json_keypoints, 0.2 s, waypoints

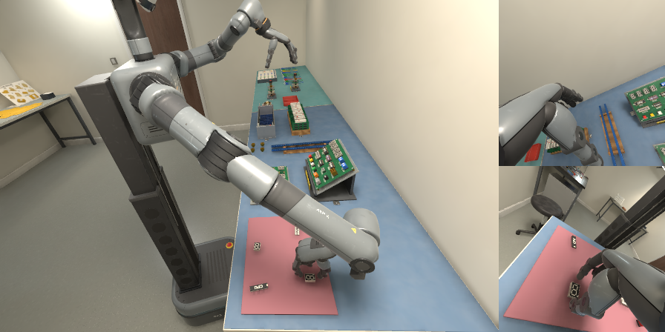R 393 -545 885, 0 0 -100, -86 52 0, 22, tips 17 20 124, 26 73 125, 6 44 75, -13 40 67. L 551 95 1322, 0 0 -100, -100 0 0, 96, tips 17 13 122, 29 -106 123, 6 -107 125, -18 -107 121. Base. Camera 221 -877 1509, 11 82 -56, 97 -22 -12
{"right": {"points": [392.2, -544.8, 1005.5, 410.6, -555.7, 885.5, 374.6, -534.0, 885.4], "thumb": [16.9, 19.6, 123.5], "index": [25.9, 72.8, 125.1], "middle": [5.6, 43.6, 74.7], "ring": [-13.1, 40.2, 66.5]}, "left": {"points": [551.3, 94.6, 1442.5, 493.3, 94.6, 1322.5, 609.3, 94.6, 1322.5], "thumb": [17.0, 12.7, 122.0], "index": [29.1, -106.0, 123.5], "middle": [5.6, -106.9, 124.6], "ring": [-18.0, -107.0, 121.0]}, "base": [0.0, 0.0, 0.000]}

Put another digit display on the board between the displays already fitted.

{"right": {"points": [392.4, -544.9, 996.3, 408.3, -554.3, 876.3, 377.3, -535.6, 876.2], "thumb": [16.9, 23.6, 123.5], "index": [25.9, 66.8, 125.1], "middle": [5.6, 43.6, 74.1], "ring": [-13.3, 40.2, 65.8]}, "left": {"points": [551.3, 94.8, 1442.3, 493.3, 94.7, 1322.4, 609.3, 94.8, 1322.3]}}
